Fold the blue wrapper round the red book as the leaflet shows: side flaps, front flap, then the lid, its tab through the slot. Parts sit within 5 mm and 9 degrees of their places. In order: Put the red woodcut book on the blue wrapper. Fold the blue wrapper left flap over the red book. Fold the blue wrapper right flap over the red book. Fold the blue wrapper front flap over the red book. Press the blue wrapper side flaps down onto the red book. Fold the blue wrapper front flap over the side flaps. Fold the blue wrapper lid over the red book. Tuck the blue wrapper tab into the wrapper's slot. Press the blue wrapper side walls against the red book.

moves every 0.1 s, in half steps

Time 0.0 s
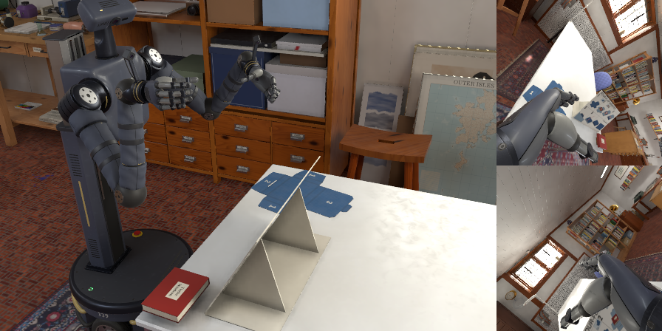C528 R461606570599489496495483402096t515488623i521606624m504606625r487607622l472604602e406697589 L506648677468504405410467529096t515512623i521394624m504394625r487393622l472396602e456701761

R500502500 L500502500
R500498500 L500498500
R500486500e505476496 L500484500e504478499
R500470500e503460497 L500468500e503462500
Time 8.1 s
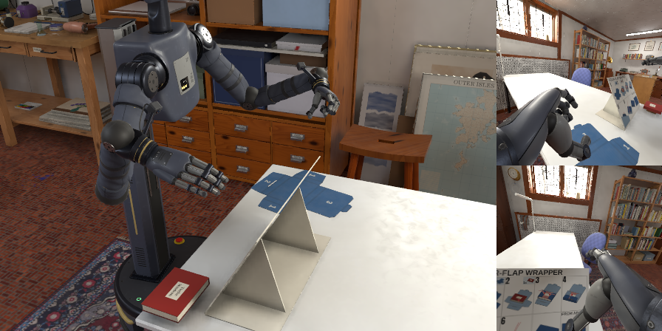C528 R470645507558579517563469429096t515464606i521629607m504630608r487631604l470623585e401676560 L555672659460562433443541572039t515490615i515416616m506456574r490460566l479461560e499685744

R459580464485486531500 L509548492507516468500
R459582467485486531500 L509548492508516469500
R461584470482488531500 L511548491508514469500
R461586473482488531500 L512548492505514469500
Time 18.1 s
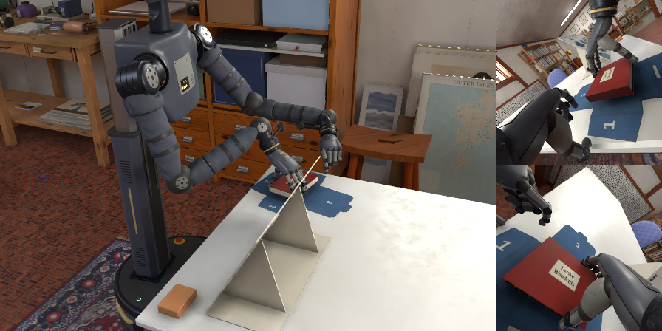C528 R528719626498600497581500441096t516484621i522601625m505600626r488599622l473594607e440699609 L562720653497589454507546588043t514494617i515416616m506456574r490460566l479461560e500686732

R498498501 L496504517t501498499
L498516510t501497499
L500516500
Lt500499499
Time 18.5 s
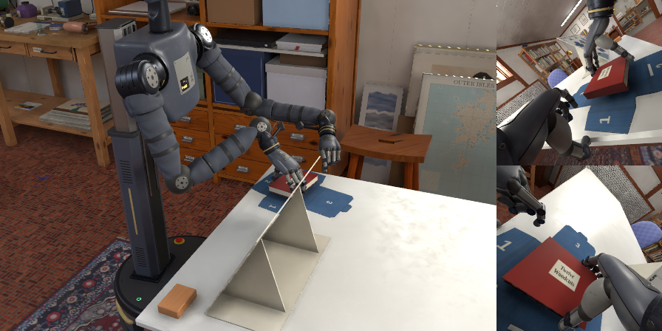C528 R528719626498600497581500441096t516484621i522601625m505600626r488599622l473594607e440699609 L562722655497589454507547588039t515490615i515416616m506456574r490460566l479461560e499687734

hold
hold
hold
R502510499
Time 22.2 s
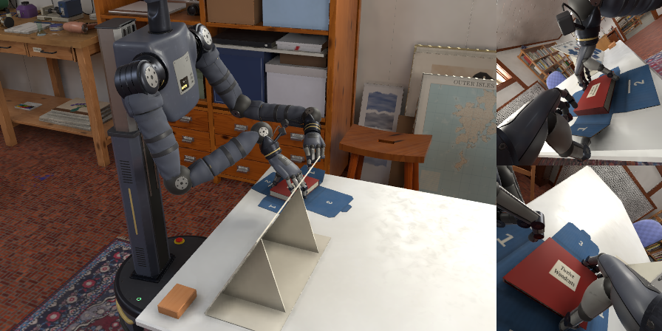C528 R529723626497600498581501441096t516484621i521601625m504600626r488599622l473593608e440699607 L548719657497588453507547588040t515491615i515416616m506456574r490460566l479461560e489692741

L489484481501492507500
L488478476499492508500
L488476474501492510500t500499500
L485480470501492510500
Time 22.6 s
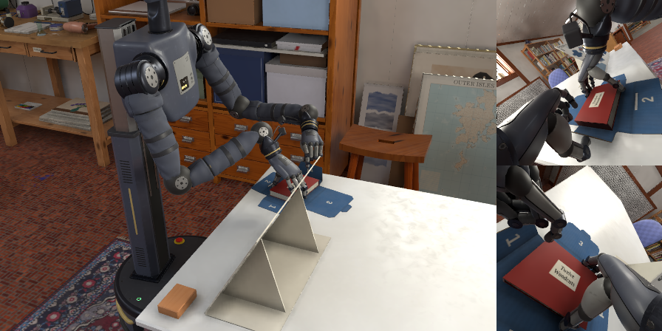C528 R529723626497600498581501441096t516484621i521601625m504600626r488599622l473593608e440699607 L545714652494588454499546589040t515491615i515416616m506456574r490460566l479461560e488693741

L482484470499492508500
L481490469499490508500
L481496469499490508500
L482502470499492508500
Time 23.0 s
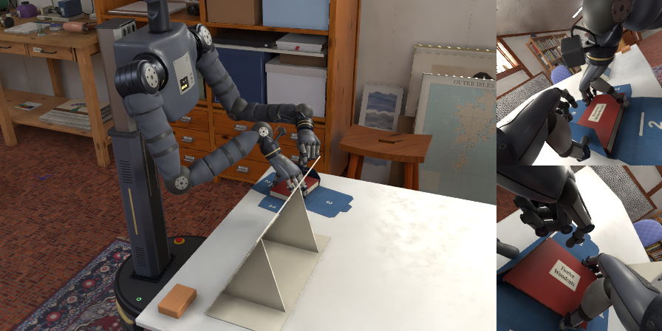C528 R529723626497600498581501441096t516484621i521601625m504600626r488599622l473593608e440699607 L541711645492588453490546588039t515490615i515416616m506456574r490460566l479461560e485694738

L485508473499492508500
L489514478499492508500
L494516484499490508500
L498514489498490510500
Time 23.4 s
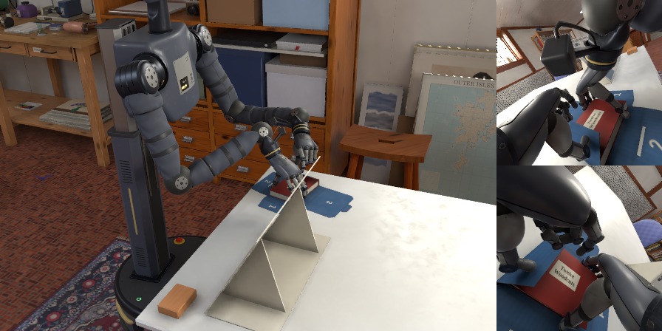C528 R529723626497600498581501441096t516484621i521601625m504600626r488599622l473593608e440699607 L538713641489587452481545587039t515490615i515416616m506456574r490460566l479461560e483696736

L499514493498492507500t501500501
L499518496498496504500
L499520496
L500520497t501501500
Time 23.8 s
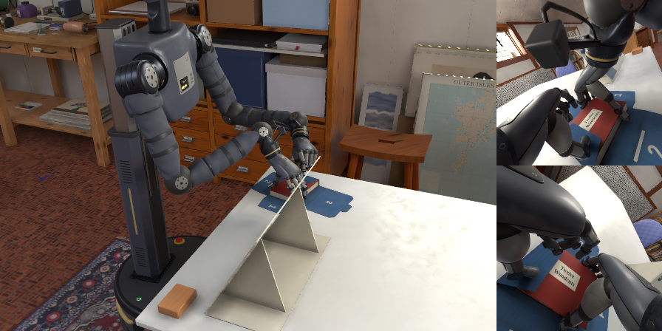C528 R529723626497600498581501441096t516484621i521601625m504600626r488599622l473593608e440699607 L537715639487586451476546586039t515490615i515416616m506456574r490460566l479461560e481697735

L500518497
hold
hold
Lt500503501
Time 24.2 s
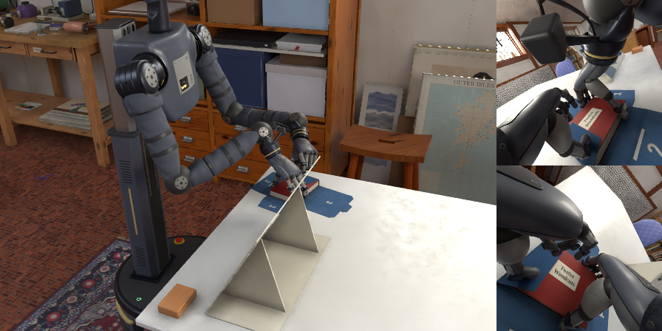C528 R528723626497600498581501441096t516484621i521601625m504600626r488600622l473593608e440699607 L537716640488586451476545586037t516488614i515416616m506456574r490460566l479461560e481697734

L500514497500500500500t499504501
hold
Lt499504501
Rt499516504i499481503m501490501r500493501 Lt499505501
R497512500t499505502i500493502m500497501r500498500
R497508500t500499500i500501500m500501500r500501500l500501500 Lt498505501
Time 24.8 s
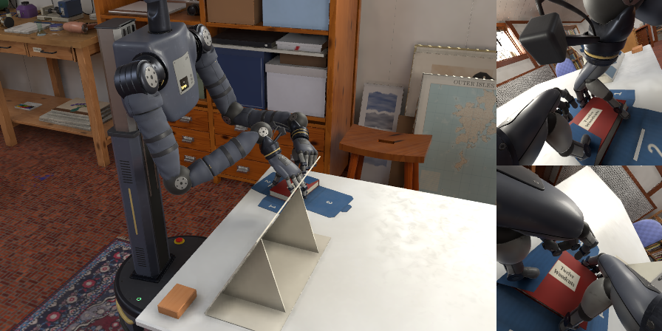C528 R529723626498600498581501441096t516482621i521601625m504600626r488599622l473592608e440699607 L537716639488587452476545586038t516489614i515416616m506456574r490460566l479461560e481697734

R498506501t499500500i500502500m500503500r500503500l500503499 Lt498505501
R498504501t500499500i500503500m500504500r500504500l500504498
R497490500t500498499i500502499m500504499r500504500l500504498 Lt497505501
R496474495t500495496i500509495m500512495r500512496l499515491 Lt497506501
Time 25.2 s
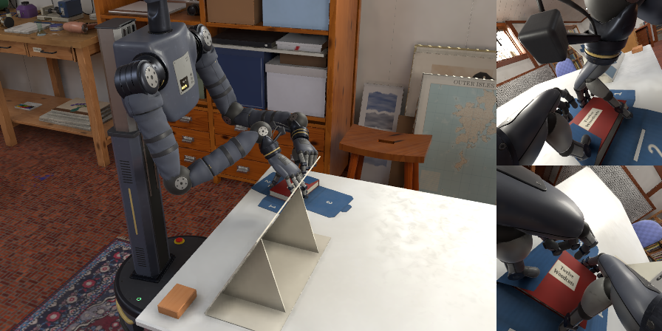C528 R528723626498600497581500441096t516480620i521607624m504603626r488603622l473594607e440699607 L537716639488587452476545586038t516489614i515416616m506456574r490460566l479461560e481697734

R492460488t500492494i500518488m500519489r500519490l499522486
R487454482t499490493i500520486m500514491r500515491l498524483 L500516500
R486458480t500494495i500510491m500510492 Lt497506501
R487468479t499497498i500503497r500505496
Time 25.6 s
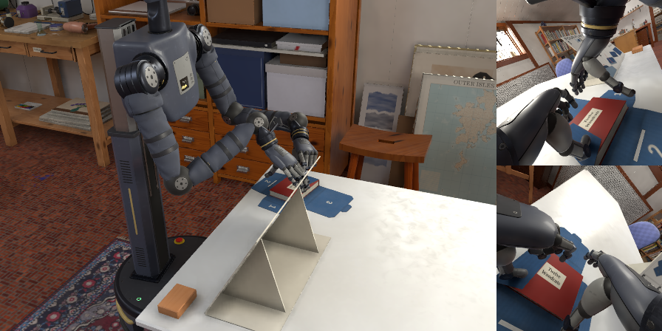C528 R526713623498600497581500441096t515470613i521623613m504621616r488621613l472616593e440698605 L537716639488587452476545586038t516489615i515416616m506456574r490460566l479461560e481697734

R493482485t500500499m500503498r500504497
hold
Lt497507501
hold
Lt496507501
hold
Ri499499501m500499501
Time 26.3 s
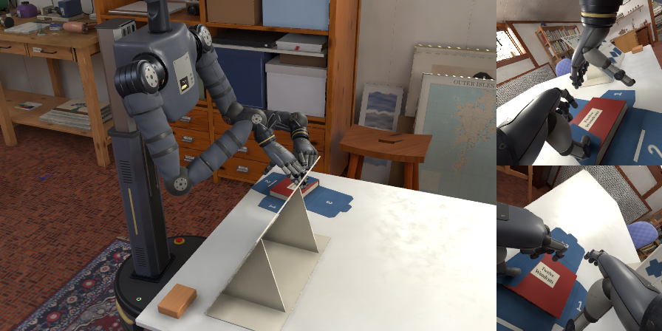C528 R524709621498600497581500441096t515469612i521624612m504624613r488625610l471619590e440698604 L537716639488587452476545586039t515490615i515416616m506456574r490460566l479461560e481697734

Rt500504503i498495504m499488504r500491504l499500500
Rt502509507i496489508m500444497r500459507l501481513
Rt500515509i495485509m501428476r501424482l504443512 Lt496507500
Rt500515508i496486508m503439459r502429459l507425484
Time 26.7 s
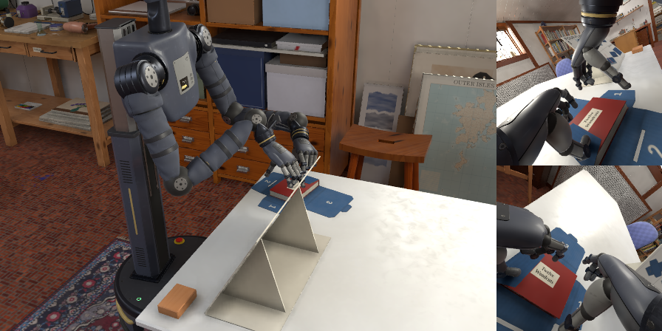C528 R524709621498600497581500441090t516480620i517611621m505559602r489562606l474578608e440698604 L537716639488587451476545586039t515490615i515416616m506456574r490460566l479461560e481697734

Rt501510504m502473467r501460453l506443455
Rt500505502i499496502m501492484l502477459 L501516502
Rm500498493r501499492l501498480 Lt496506500
Rr501500498
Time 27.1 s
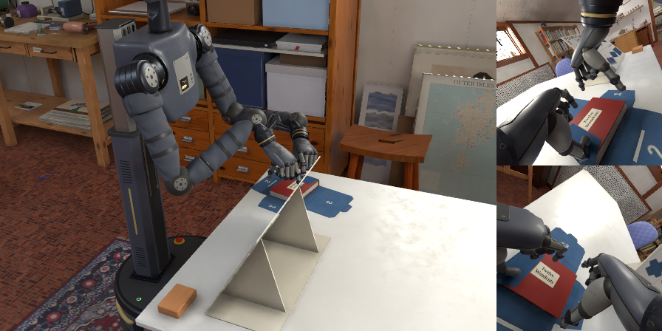C528 R524709621498600497581500441072t516488623i515606624m506544576r490540569l478539562e440698604 L537716639488587452476545586039t515490614i515416616m506456574r490460566l479461560e481697734

R503502500500498500500t499508502i500497501r501500498l501501497
R502490499499486496500t500516501i500489501 Lt497507500
R500474497501472489500t500516499i500489501r500500498l500500499e494492453
R499466498502466487500t500511495i500487497e492488441 L497514500501504492500t497508500
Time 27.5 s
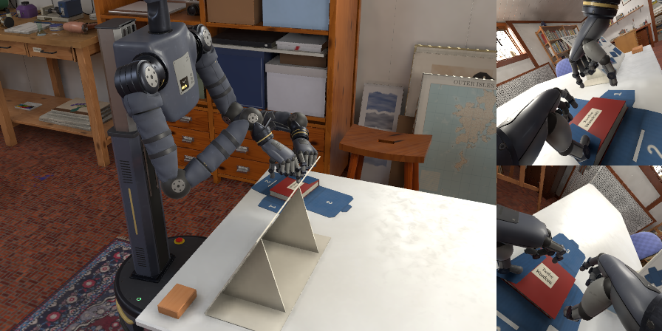C528 R524706621502600497587497450052t515502624i515595625m506543574r490540567l479539560e439697600 L537716639487587451476545586039t515490614i515416616m506456574r490460566l479461560e481697734

R497466497502466487500t500506494i500489491e488488449 L496514498501510483500t497509500
R497466497502466487500t500503494i500493493 L494514500500512479500t497509500
R496466495502466487500t500503494i500497494 L493514501502512477500t497509500
R494468490502466487500t500505497i500497500 L491516502502512477500
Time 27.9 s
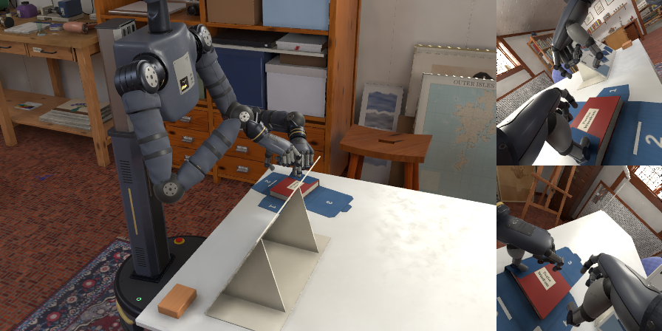C528 R524698620512599500596488474040t516509617i515584617m506543574r490540566l478539560e435695589 L536716639496589454489546588041t514492613i515416616m506456574r490460566l479461560e481697735

R490474485502466487500t499501498i500499498 L493516504499512477500
R486490480504464486500i500500499 L493514504499512477500t498508500
R482510479504464486500 L493514501500512479500
R482524479502466487500t500499500 L493514501500512479500t499508500
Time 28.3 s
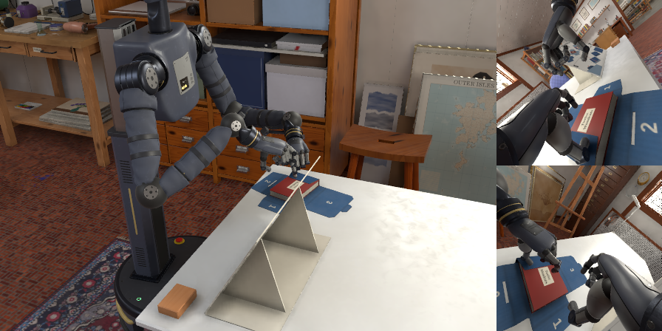C528 R520695616523597507597477504039t515510615i515583616m506543574r490540566l478539560e424691577 L534716638509588454506546589042t513493613i515416616m506456574r490460566l479461560e480697738

R486532480502466487500 L493516504499512477500t500508500
R487538482504466489500 L493516504499514477500
R489540484502466487500 L493516504497512479500
R490540485504466486500 L494514505497512479500t501508501
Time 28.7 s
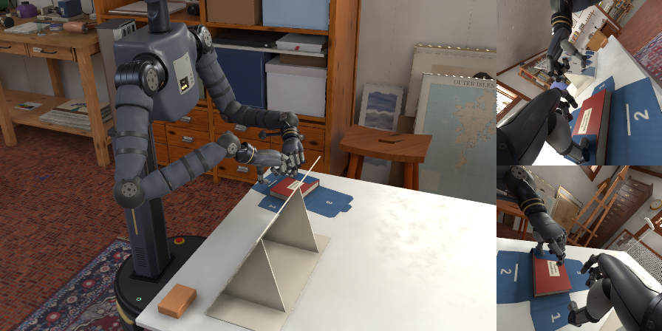C528 R517703613529595515590468528039t515510615i515584616m506543574r490540566l478539560e412683566 L532716639519585452521544587041t513492612i515416616m506456574r490460566l479461560e479697740

R490538488504466486500 L494516505497512479500t502508501
R492538488502466487500 L494516505497512479500
R494540490502464487500 L494516505496512480500
R495540488504466489500 L495516504497508487500t503508501
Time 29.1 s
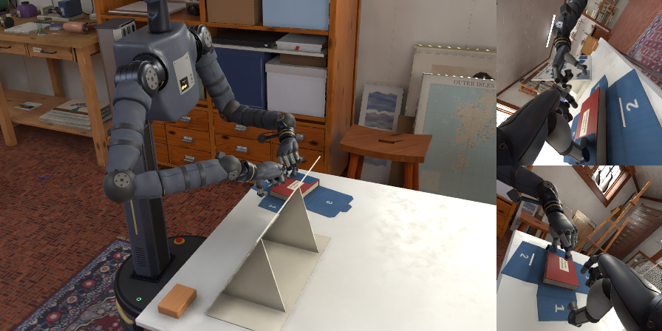C528 R515709611532592524578460548039t515510615i515584616m506543574r490540566l478539560e410671555 L531716639528581449534542584041t513492613i515416616m506456574r490460566l479461560e478697742

R497538487504470489500 L500514503t504508501
R497540490502474490500
R498544494501478492500 Lt505508501
R496542498503486495500 Lt505508501
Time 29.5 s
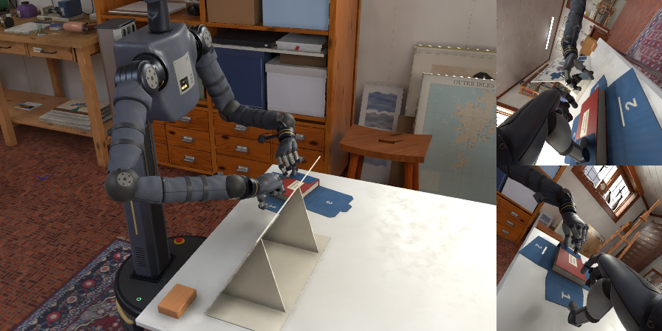C528 R514719609534588532563453562039t515510615i515584616m506543574r490540566l478539560e411670554 L531716639529580448536541584041t513492613i515416616m506456574r490460566l479461560e478697743

R499534498
R503524503 Lt506508501
R508512509
R510508512 Lt506508500
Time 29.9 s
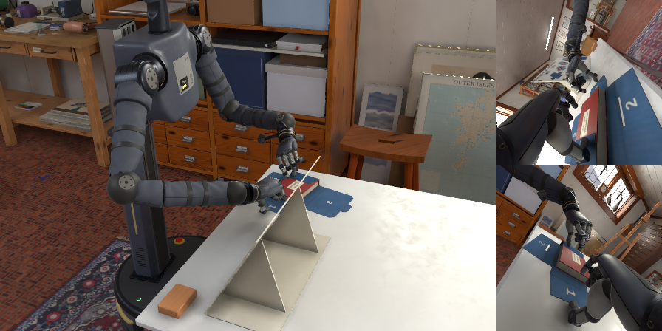C528 R514722609534588533563453562038t515510614i515584616m506543574r490540566l478539560e411674557 L531716639529580448536541584041t513492613i515416616m506456574r490460566l479461560e478697743

R512508514
R509506511 Lt507508500
Lt507507500
hold
Rt501501501
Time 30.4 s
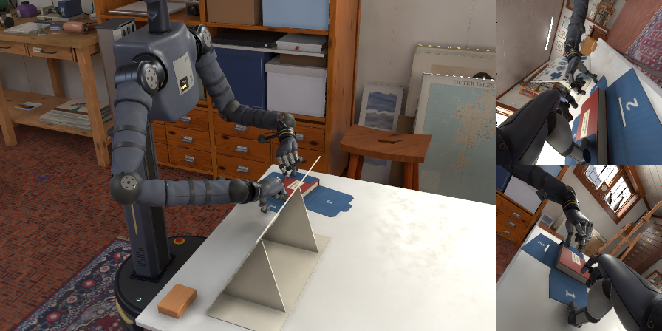C528 R516722611533588533563453562040t515509615i515584616m506543574r490540566l478539560e413674557 L531716639529580448536541584043t514494612i515416616m506456574r490460566l479461560e478697743

R502508506
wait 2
R502504506 Lt507506501
R502496506
R505490506t502502500
